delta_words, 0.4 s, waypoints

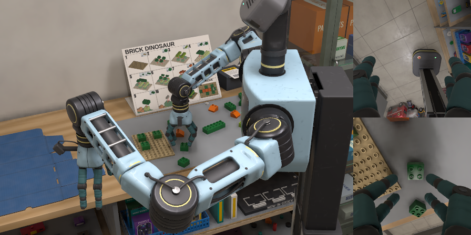R -18 950 1505, 0 100 0, 99 0 -11, 44, tips 19 -30 131, 19 30 131, -19 30 131, -19 -30 131. L -226 715 930, 0 100 0, 9 0 100, 112, tips 19 66 131, 19 -66 131, -19 -66 131, -19 66 131. Base. Camera 1012, -2 49 87, 100 4 0

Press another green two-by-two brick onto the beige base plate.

R right 6 down 11 near 1 open 1t500500500i500499500m500499500r500500500 L right 0 B500500500
